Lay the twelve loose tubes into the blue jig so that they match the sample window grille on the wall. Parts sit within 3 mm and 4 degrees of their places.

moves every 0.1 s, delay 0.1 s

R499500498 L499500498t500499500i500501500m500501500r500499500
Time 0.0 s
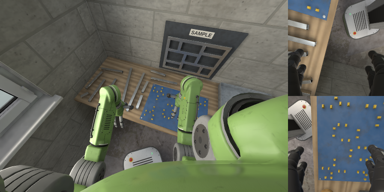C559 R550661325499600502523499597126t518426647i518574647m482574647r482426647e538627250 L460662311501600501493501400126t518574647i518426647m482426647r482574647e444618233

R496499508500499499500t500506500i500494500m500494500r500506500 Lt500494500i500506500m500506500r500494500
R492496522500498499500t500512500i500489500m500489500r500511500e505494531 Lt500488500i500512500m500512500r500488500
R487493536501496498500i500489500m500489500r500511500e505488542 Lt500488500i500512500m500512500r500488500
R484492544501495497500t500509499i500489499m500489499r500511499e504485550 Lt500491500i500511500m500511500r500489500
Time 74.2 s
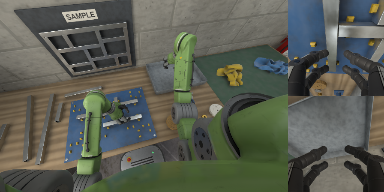C559 R542624388500589546400500500035t518475646i518526646m482525646r482475646e543612296 L469654310535593510473500596030t518523646i518477646m482477646r482523646e448618228

L466495542t500502501i500498501r500502501
L459494537500498500500
L454494529500495500500
L449495518501491501500
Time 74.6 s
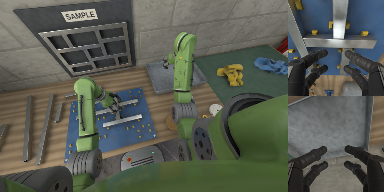C559 R542625388500589545400500500035t518475646i518526646m482525646r482475646e543612295 L454652325536593509473501596034t518525647i518475647m482475647r482525647e446615245

L445495508501489501500
L444496497501487501500
L445497489501485501500
L446498482500484501500
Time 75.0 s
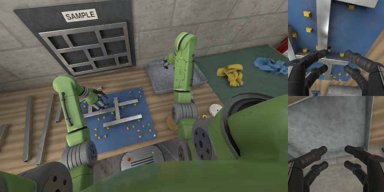C559 R542624388500589545400500500035t518475646i518526646m482525646r482475646e543612295 L431650328534593515458500591034t518525647i518475647m482475647r482525647e440613250

L448498478500484500500
L449499474500484500500
L451499472500484501500
L452499470500484501500
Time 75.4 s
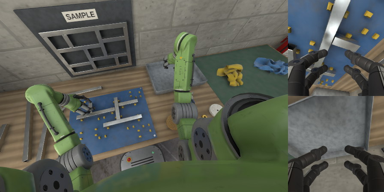C559 R542624388500589545400500500035t518475646i518526646m482525646r482475646e543612295 L409650318530593523438501578034t518525647i518475647m482475647r482525647e436613246

L453499468500483501500
L453500467500483501500
L454500467499483500500
L455500466499483500500
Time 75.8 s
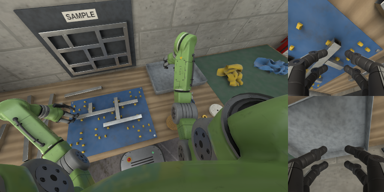C559 R542624388500589545400500500035t518475646i518526646m482525646r482475646e543612296 L388649305523593530421500561034t518525647i518475647m482475647r482525647e434613242

L455500465500483501500
L456500465500483501500
L456500465499483500500
L456499465499483501500
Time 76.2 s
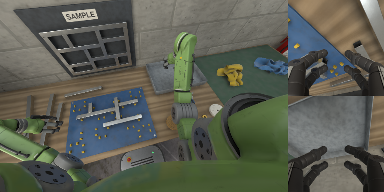C559 R542624388500589545400500500035t518475646i518526646m482525646r482475646e543612296 L370650291515593535408501539034t518525647i518475647m482475647r482525647e429612239

L456500465500483501500
L456501465500482501500
L457500465500482501500
L457500464500482501500
